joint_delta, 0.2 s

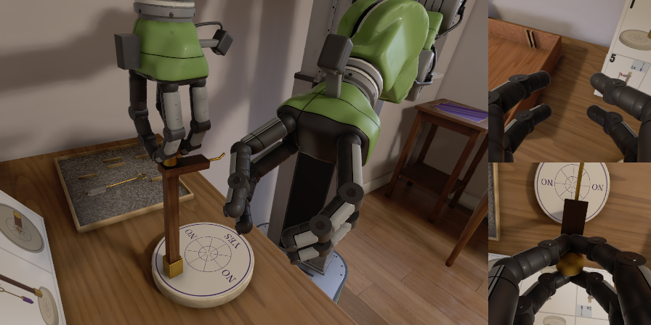R joints -21 47 26 30 46 -128 -13, 642 21 248, -1 0 -100, 16 99 0, 0, tips 19 -4 145, 18 5 146, -18 5 145, -18 -4 146. L joints 0 -5 40 78 18 -64 107, 701 199 262, 84 0 -54, 0 -100 0, 36, tips 18 26 146, 18 -26 147, -18 -26 147, -18 26 147. Torso joints 815. Camera 882 277 430, -74 -45 -49, -56 82 10

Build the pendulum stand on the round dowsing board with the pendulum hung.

R501490545449485525759501t500525483i500464474m500465475r500536474 L500500500501500500500499t500501500i500500500m500500500r500500500
